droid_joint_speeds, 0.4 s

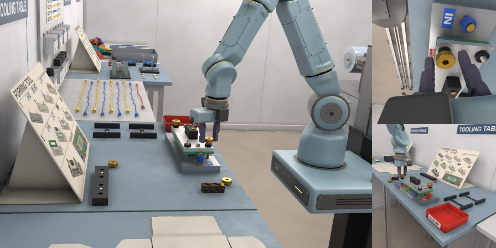R joints 17 22 29 129 -30 39 -93, 433 46 90, 0 0 -100, 94 35 0, 35. Torso joints 510. Base. Camera 748 1255 480, -18 -94 -27, -98 17 7

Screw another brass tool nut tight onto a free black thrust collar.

[0.43, 0.15, 0.49, -0.07, -0.44, 0.15, -1.82, 0.52, 0.000, 0.000, 0.000, 0.000]
